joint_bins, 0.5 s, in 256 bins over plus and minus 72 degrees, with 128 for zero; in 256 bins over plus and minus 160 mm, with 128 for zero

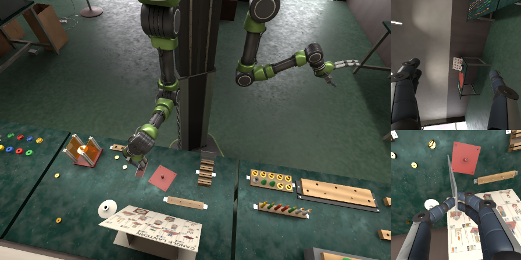R joints 35 -5 112 -38 -103 -97, 332 -470 273, 6 1 -100, 61 79 5, 0, tips 0 -8 144, 12 6 146, -12 6 146. L joints 60 -5 132 -1 -85 0, 340 664 512, 49 86 -14, -8 -12 -99, 126, tips 0 75 145, 12 -74 147, -12 -74 147. Torso joints 833. Base. Camera 818 -401 1176, -53 24 -81, 38 92 3

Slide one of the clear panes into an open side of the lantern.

157 146 112 118 120 146 0 128 128 128 128 128 128 128 128 128 128 128 128 128 128 128 255 128 128 128 128 128 128 128 128 128 128 128 128 128
